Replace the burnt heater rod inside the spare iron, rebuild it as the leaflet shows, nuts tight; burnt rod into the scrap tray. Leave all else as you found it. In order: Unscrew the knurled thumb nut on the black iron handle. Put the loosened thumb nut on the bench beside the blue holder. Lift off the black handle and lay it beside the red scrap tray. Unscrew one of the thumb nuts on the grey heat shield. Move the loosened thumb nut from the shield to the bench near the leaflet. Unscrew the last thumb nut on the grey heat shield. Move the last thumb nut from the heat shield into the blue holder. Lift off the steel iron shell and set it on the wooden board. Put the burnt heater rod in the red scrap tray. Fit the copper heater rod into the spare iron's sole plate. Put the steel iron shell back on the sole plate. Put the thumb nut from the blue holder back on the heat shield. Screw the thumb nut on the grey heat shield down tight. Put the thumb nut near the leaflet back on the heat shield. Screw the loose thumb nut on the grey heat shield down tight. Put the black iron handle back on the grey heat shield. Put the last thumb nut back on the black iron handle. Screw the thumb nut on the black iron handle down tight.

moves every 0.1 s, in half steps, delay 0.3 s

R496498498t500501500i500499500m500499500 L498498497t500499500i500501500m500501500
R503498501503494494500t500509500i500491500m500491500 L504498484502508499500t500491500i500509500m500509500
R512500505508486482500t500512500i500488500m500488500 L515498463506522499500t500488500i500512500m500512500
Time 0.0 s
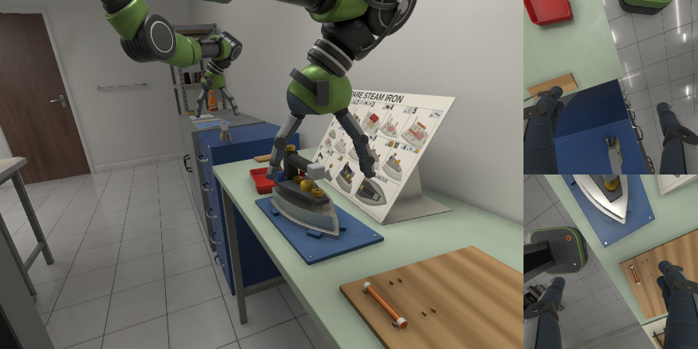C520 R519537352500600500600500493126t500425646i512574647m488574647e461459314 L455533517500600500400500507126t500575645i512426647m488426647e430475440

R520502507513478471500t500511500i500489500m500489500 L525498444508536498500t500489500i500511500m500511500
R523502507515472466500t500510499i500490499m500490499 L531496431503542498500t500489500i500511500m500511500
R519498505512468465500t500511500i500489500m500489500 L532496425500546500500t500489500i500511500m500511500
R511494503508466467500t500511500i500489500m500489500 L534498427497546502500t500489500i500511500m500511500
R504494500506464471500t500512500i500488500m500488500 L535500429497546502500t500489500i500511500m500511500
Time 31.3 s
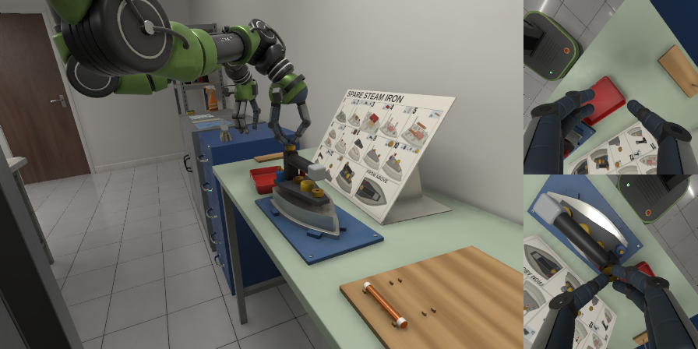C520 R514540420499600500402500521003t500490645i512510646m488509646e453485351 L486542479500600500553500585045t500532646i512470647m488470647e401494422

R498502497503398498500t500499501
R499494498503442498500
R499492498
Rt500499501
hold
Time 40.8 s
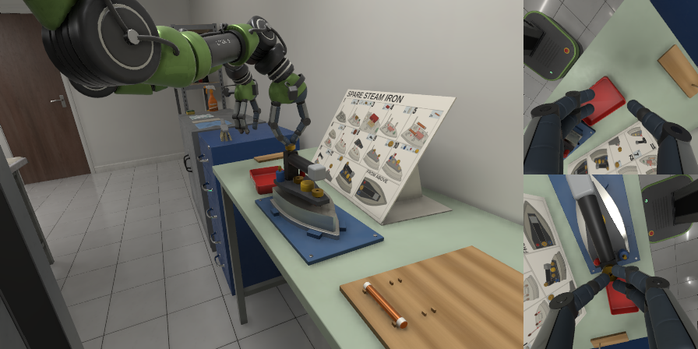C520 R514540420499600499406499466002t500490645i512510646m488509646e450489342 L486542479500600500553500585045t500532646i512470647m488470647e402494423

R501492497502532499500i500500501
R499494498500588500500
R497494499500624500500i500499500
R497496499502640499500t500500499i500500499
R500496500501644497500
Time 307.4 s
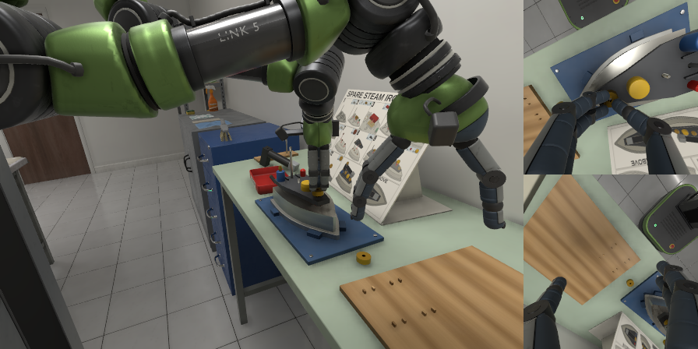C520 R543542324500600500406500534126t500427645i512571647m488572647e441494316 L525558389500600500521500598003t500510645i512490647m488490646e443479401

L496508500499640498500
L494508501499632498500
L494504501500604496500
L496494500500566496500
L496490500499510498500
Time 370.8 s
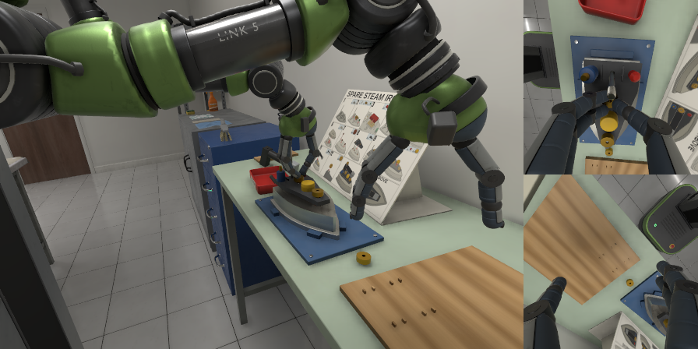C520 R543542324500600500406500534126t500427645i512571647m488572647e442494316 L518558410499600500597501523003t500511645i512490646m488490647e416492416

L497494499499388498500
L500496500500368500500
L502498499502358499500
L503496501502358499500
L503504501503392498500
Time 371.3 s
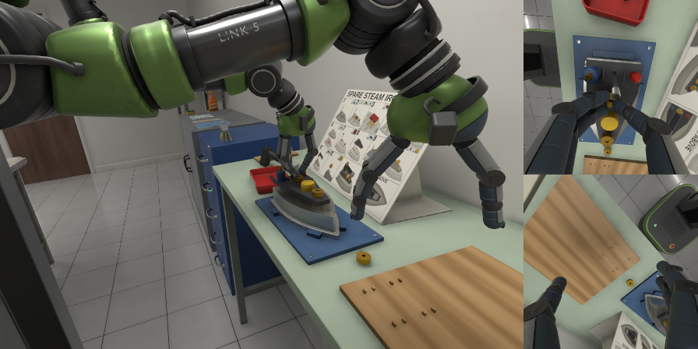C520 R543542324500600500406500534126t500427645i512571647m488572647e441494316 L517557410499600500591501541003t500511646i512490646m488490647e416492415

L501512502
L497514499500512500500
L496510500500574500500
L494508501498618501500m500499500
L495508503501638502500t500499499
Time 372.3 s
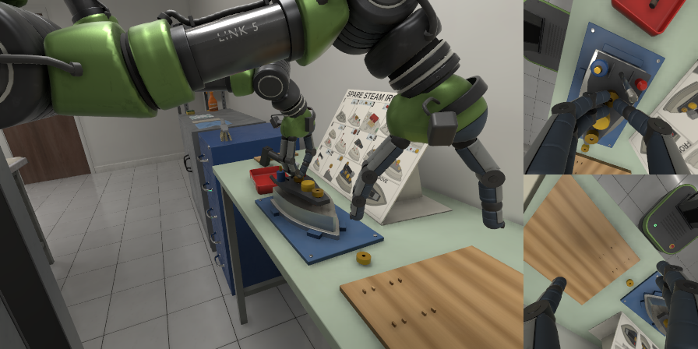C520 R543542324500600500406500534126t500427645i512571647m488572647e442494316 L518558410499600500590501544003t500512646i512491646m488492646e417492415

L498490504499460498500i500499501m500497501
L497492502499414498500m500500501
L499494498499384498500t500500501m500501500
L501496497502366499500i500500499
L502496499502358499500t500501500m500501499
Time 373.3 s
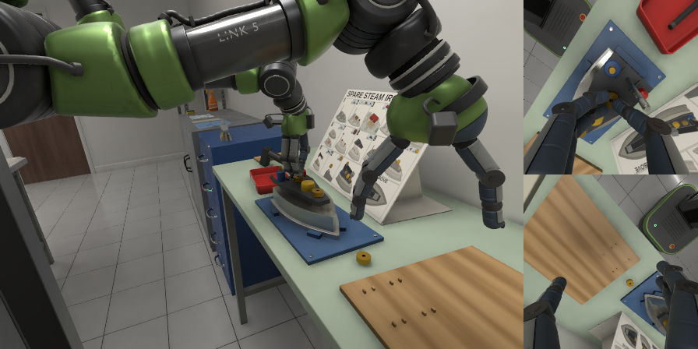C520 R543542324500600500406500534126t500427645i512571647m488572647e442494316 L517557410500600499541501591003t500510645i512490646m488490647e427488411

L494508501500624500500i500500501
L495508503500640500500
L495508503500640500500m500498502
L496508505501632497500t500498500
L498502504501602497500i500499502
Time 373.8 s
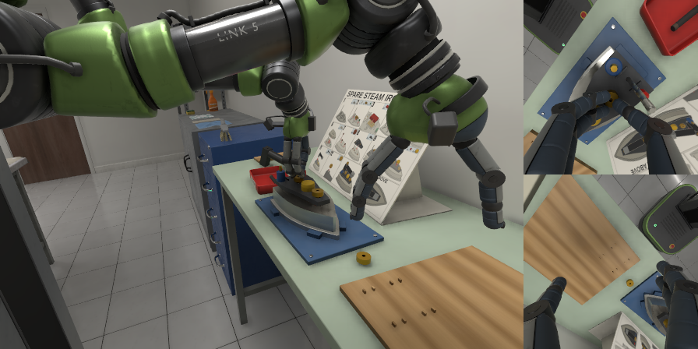C520 R543542324500600500406500534126t500427645i512571647m488572647e441494316 L518558410500600500561500580003t500511646i512491646m488492646e423490413

L498492504500562496500m500497502
L498490504t500498499i500498502
L498490504m500497501
Li500500499m500500499
L498496501500502500500t500501500
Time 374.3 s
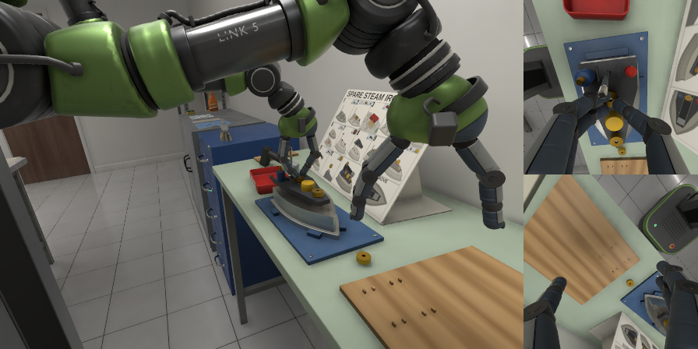C520 R543542324500600500406500534126t500427645i512571647m488572647e442494316 L517558410499600500600501508003t500511646i512491647m488490647e414492417

L497498499
hold
L500498500500492500500
L498500501500458500500
L498500501500420500500
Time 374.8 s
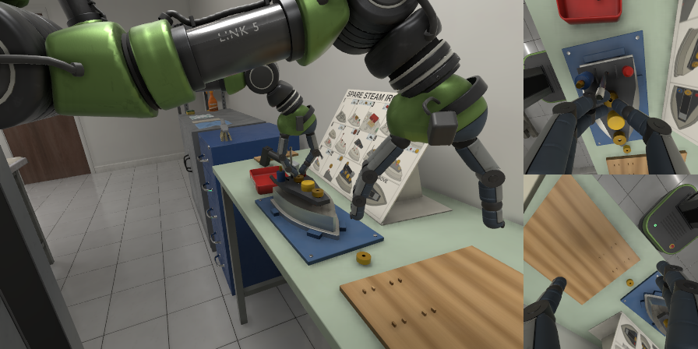C520 R543542324500600500406500534126t500427645i512571647m488572647e441494316 L517557411500600500600500506003t500510645i512490647m488490647e414492417

L497498499500388500500
L499498498502370499500
L500498500502360499500
L503498501503356498500
L503502501503386498500
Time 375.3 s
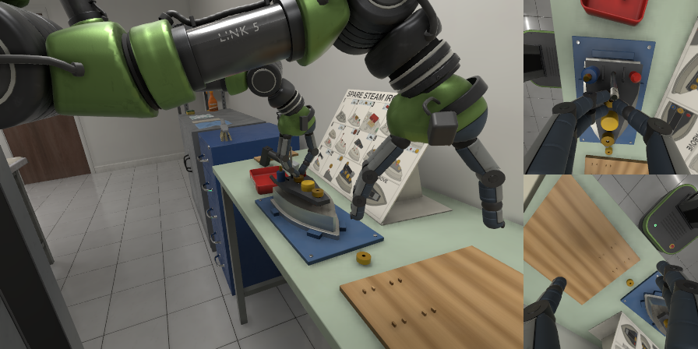C520 R543542324500600500406500534126t500427645i512571647m488572647e442494316 L517557411499600499592501540003t500511645i512490647m488490647e416492415

L501510502
L498514501501504502500
L496510500501570502500
L494510501498616501500
L494510501500638500500
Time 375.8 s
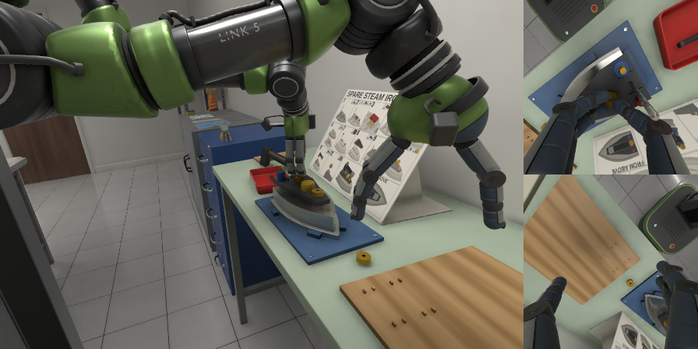C520 R543542324500600500406500534126t500427645i512571647m488572647e441494316 L518558410500600500530500596003t500511645i512490647m488490647e428488411

L494508501500640500500
L496508500499634498500
L497504502499614498500
L497496502501574497500t500500501
L497490502501524497500
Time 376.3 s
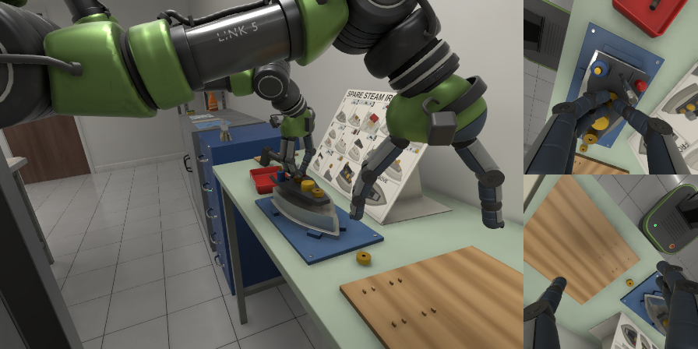C520 R543542324500600500406500534126t500427645i512571647m488572647e442494316 L518558410499600500584501554003t500511645i512491646m488490646e419491414

L497490499499464498500t500501501
L497492499499418498500
L499496498499386498500
L500498500502368499500
L503498501502358499500
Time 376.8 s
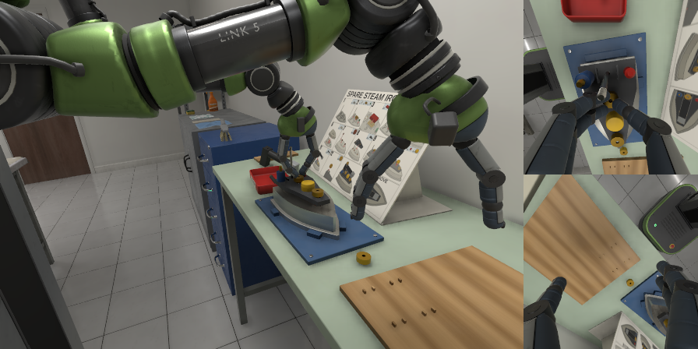C520 R543542324500600500406500534126t500427645i512571647m488572647e442494316 L517558411499600500599501515003t500511646i512490647m488490646e414492416

L503498501502360499500
L501504502502396499500
L498512501502446499500
L497514499500518500500
L496510500500580500500
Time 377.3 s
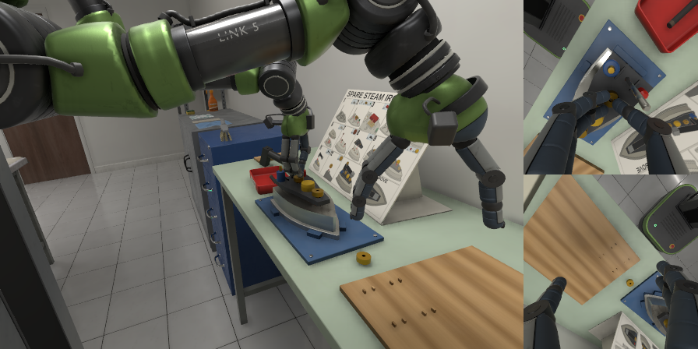C520 R543542324500600500406500534126t500427645i512571647m488572647e441494316 L517558410500600499550501587004t500511646i512490647m488490646e425489412

L495510499501622502500
L496510500501640502500
L496510500500640500500
L497510502499632498500
L497504502499606498500
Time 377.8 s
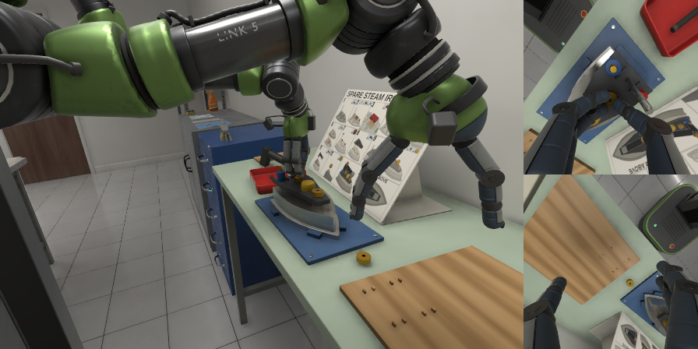C520 R543542324500600500406500534126t500427645i512571647m488572647e441494316 L518558410500600500559500581003t500511645i512490646m488490646e423489413

L496494500499566498500
L496490500499510498500
L497492499499454498500
L497494499499410498500
L499496498500382500500
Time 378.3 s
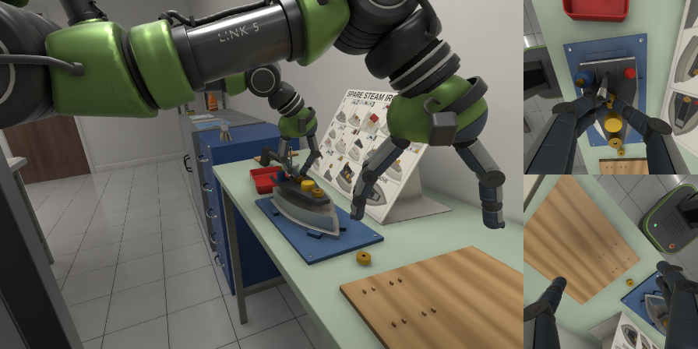C520 R543542324500600500406500534126t500427645i512571647m488572647e442494316 L518558411499600501599500511003t500511645i512490647m488490646e415492416

L500496500500366500500
L503496501502358499500
L503498501503364498500
L501506502503404498500
L498514501502458499500
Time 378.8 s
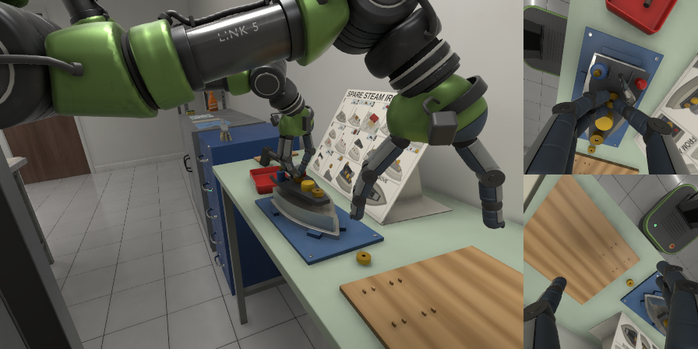C520 R543542324500600500406500534126t500427645i512571647m488572647e441494316 L517557410499600499578501563004t500511646i512490647m488490646e419491414

L497514499500532500500
L496508500500590500500
L497508502500628500500
L495508503500640500500t500499499m500499501
L495508503500638500500i500499501
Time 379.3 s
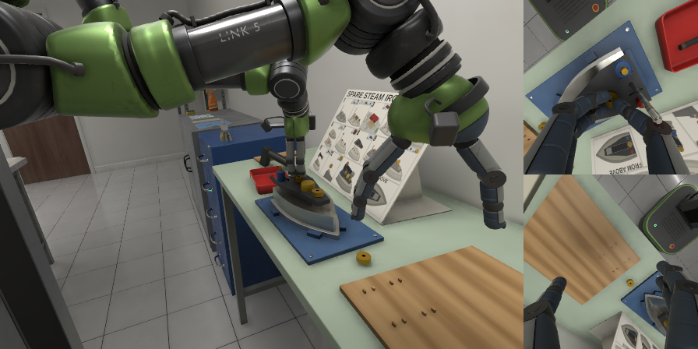C520 R543542324500600500406500534126t500427645i512571647m488572647e441494316 L518558410500600500533500594003t500511646i512491646m488491646e428488411

L498508504501630497500t500498499
L498500504501598497500m500498501
L498492504500558496500i500498502m500498502
L498488504501526497500m500497502
Lt500497499
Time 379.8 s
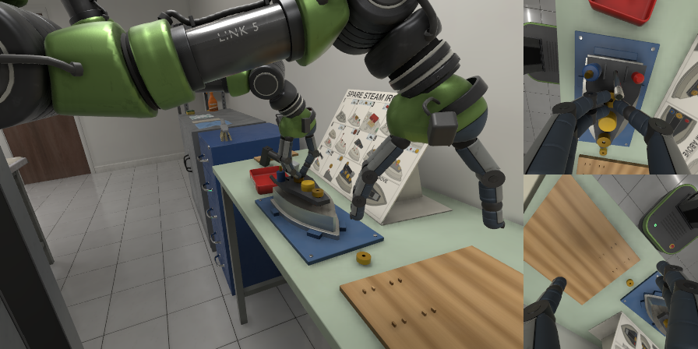C520 R543542324500600500406500534126t500427645i512571647m488572647e442494316 L517559410498600499595502531003t500512646i512491646m488492646e416492416

Lt500499500i500500499m500500499
Li500501499m500501499
Lt500501500
hold
L500500500500488500500t500501500
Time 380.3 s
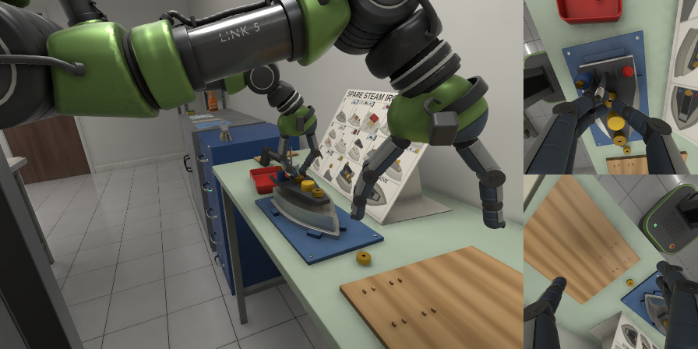C520 R543542324500600500406500534126t500427645i512571647m488572647e442494316 L517557411500600500600500506003t500509645i512489647m488489648e414492417

L498500501500454500500
L498500501500418500500
L497498499500386500500
L499498498502368499500
L502498499502358499500
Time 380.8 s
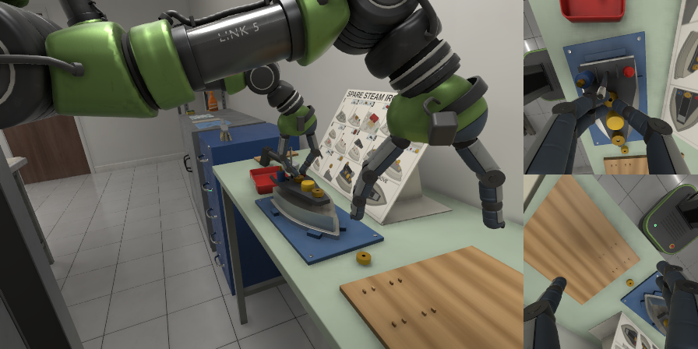C520 R543542324500600500406500534126t500427645i512571647m488572647e442494316 L517557410499600500599501513003t500510645i512490647m488490647e414492416

L503498501503358498500
L501504502503392498500
L499512503
L498514501501512502500
L496510500500574500500
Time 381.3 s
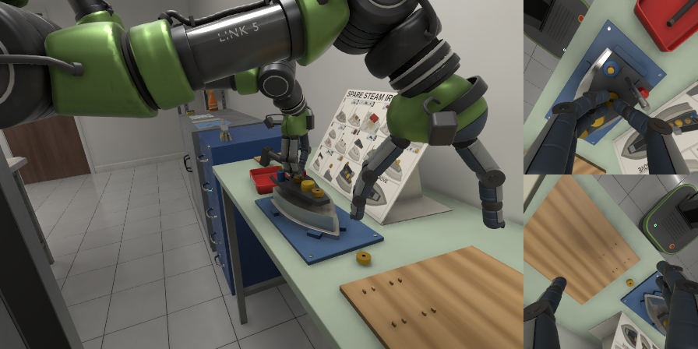C520 R543542324500600500406500534126t500427645i512571647m488572647e441494316 L517558410500600499551501586003t500511645i512490647m488490647e424489412

L496510500500620500500
L494510501500638500500t500500501
L495508503500640500500t500500501
L495508503500634500500
L497504502501610497500
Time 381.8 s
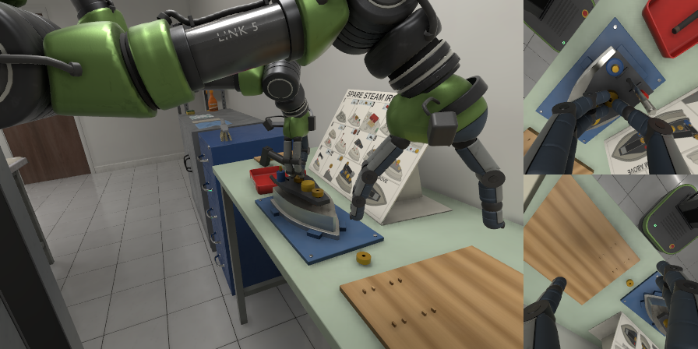C520 R543542324500600500406500534126t500427645i512571647m488572647e441494316 L518558410500600500558500582003t500511645i512491646m488491646e424489413

L497496502501570497500
L497490502499518498500t500501501
L497490502499460498500
L498492501499414498500
L499496498500382500500
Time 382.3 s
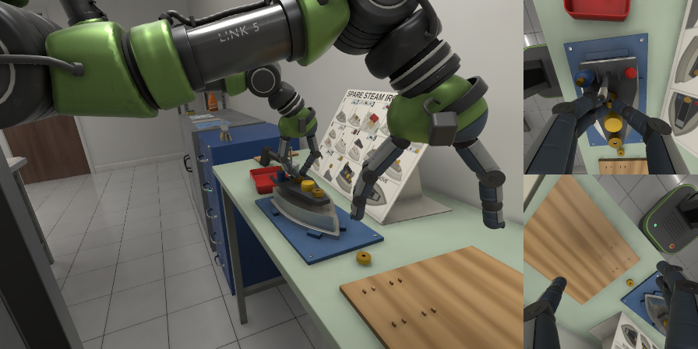C520 R543542324500600500406500534126t500427645i512571647m488572647e442494316 L518558410499600500599500511002t500510645i512490647m488491646e415492416

L501498497502366499500
L502498499502358499500
L503498501503362498500
L501504502503400498500
L498512501502452499500
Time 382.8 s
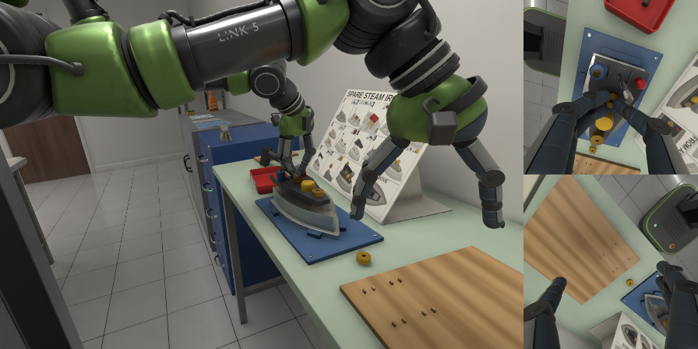C520 R543542324500600500406500534126t500427645i512571647m488572647e441494316 L517558410499600499579502561003t500511646i512490647m488491647e419491414

L496514500500526500500
L496510500498586501500
L496510500499624503500
L496510500500640500500
L496510500500638500500
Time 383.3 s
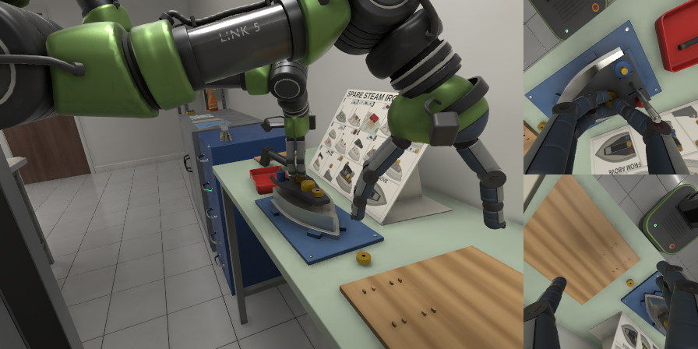C520 R543542324500600500406500534126t500427645i512571647m488572647e441494316 L518558410501600500533500595003t500510645i512490647m488491647e428488411

L496510500499632498500
L496504500499602498500
L496494500499562498500
L496492500499504498500
L497492499499450498500t500501500
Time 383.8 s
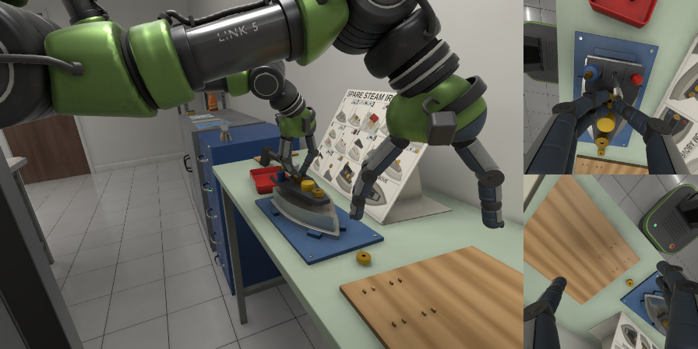C520 R543542324500600500406500534126t500427645i512571647m488572647e442494316 L518558410499600500595501533003t500510645i512490647m488491647e417492416

L499494498499406498500
L500494500500380500500
L500496500502364499500t500499500
L503496501502356499500
L503500501503368498500
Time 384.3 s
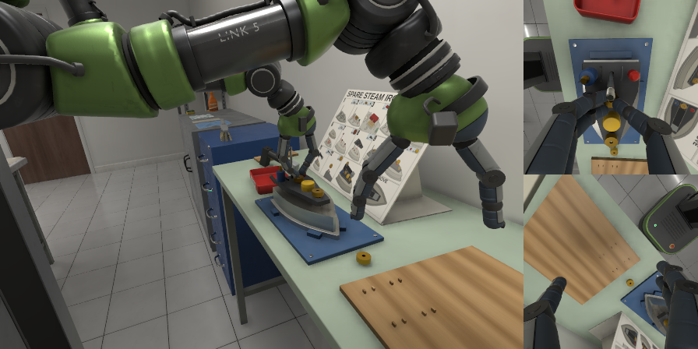C520 R543542324500600500406500534126t500427645i512571647m488572647e442494316 L517558410499600500595501532004t500511646i512490647m488491647e415492416

L501508502503408498500
L498514501502466499500
L497512499500538500500
L496510500498596501500t500501500
L496510500499630503500
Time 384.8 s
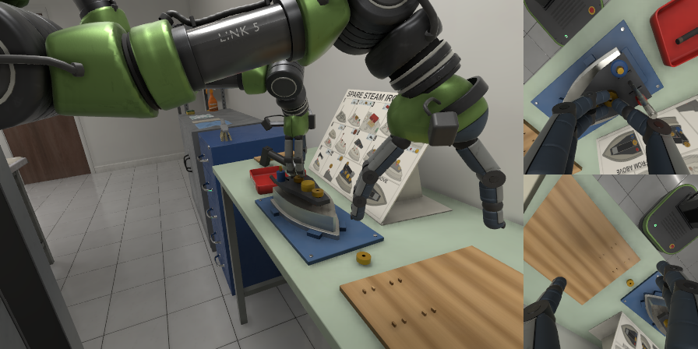C520 R543542324500600500406500534126t500427645i512571647m488572647e441494316 L518558410500600500533500594003t500510646i512490647m488491647e428488411

L496510500500642500500
L496508500502638499500t500501501
L496508500501628497500
L497500502501594497500
L497492502499554498500
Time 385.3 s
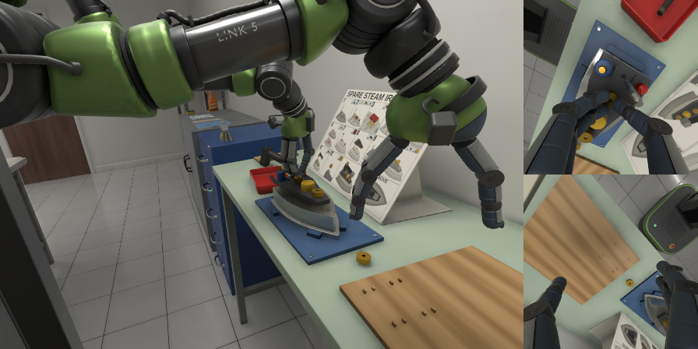C520 R543542324500600500406500534126t500427645i512571647m488572647e442494316 L518558410499600500578501562002t500510645i512491646m488491646e420491414

L497490502499524498500
hold
hold
Lt500499500
hold
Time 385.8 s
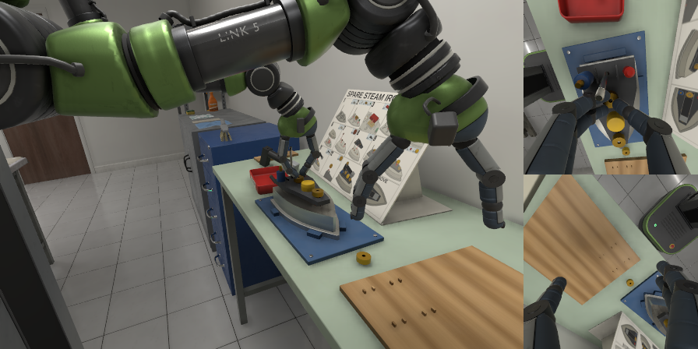C520 R543542324500600500406500534126t500427645i512571647m488572647e442494316 L517558410499600501600501507004t500511646i512490647m488491647e414492417

hold
L498500501500462500500
L498500501500422500500
L499498498500388500500
L499498498502370499500
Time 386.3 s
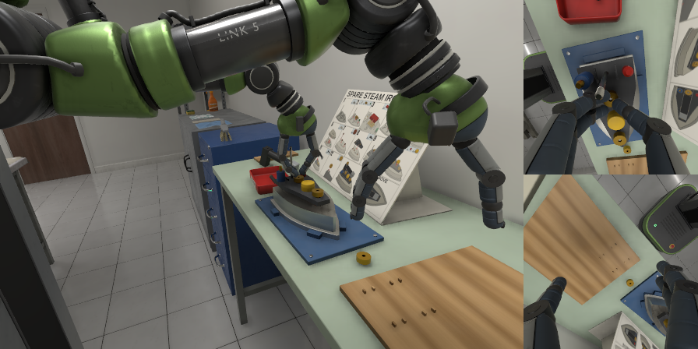C520 R543542324500600500406500534126t500427645i512571647m488572647e441494316 L517557411500600500600500506003t500511646i512490647m488491647e414492417

L500498500502360499500
L503496501502356499500
L503502501503382498500
L501510502503428498500
L497514502502496499500
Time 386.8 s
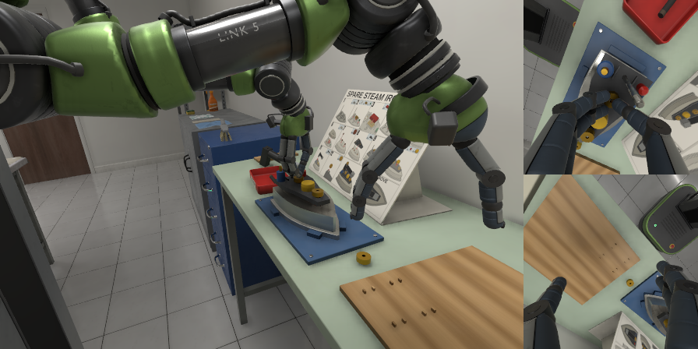C520 R543542324500600500406500534126t500427645i512571647m488572647e441494316 L517558410499600499563501577003t500510646i512490647m488491647e421490414

L496510500500564500500
L494510501499612503500
L494508501501636502500
L495508503500640500500t500500499
L495508503501634497500t500499499m500498501
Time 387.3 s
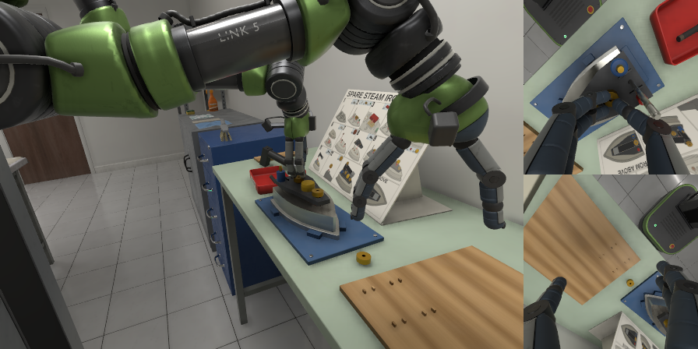C520 R543542324500600500406500534126t500427645i512571647m488572647e441494316 L518559410500600500547500588003t500511646i512491646m488492646e427488412

L496504505501618497500
L496496505500578496500m500497501
L499490505501530497500i500498502m500497502
L498490504501470497500m500497502
L498490501499422498500m500499500
